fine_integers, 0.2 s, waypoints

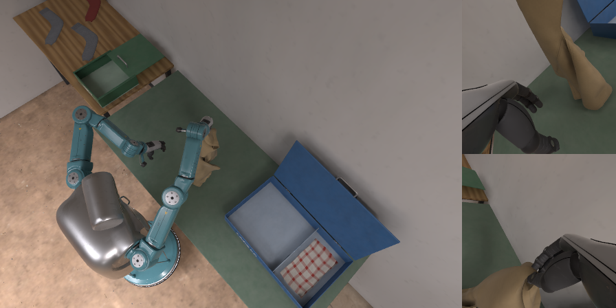R 619 -8 532, 0 0 -100, 92 38 0, 0, tips 17 39 124, 21 57 124, 5 51 127. L 420 170 292, 0 0 -100, -100 0 0, 60, tips 15 -9 125, 21 -84 126, 4 -84 125. Base. Camera 186 -545 1827, 31 26 -91, 72 -69 4
61940,-791,53239,-17421,-26134,3,0,1701,3929,12426,2111,5749,12401,511,5065,12651,41999,17003,29208,22188,-22211,-29,6046,1528,-879,12466,2131,-8414,12559,396,-8436,12508,0,0,0

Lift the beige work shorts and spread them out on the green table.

61841,-765,53740,-17413,-26126,-5,42,1874,6924,10962,1963,4284,11755,496,3670,11863,41999,17003,29608,22188,-22210,-25,6014,1535,-887,12468,2125,-8389,12558,399,-8457,12512,10,-14,0
